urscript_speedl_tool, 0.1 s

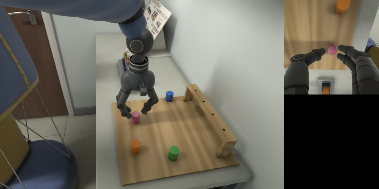R 4 463 490, 0 100 0, -98 0 -18, 36, tips 0 -30 177, 15 29 178, -15 28 178. Base. Camera 531, 3 62 78, 100 -5 0

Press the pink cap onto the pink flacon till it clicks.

speedl(in_tool([0.002, -0.004, 0.067, 0.00, 0.00, 0.00]), a=5)
rq_move(208)
set_thumb([0.000, 0.033, 0.000])
set_index([0.000, -0.030, 0.000])
set_middle([0.000, -0.037, 0.000])
set_base([0.000, 0.000, 0.00])
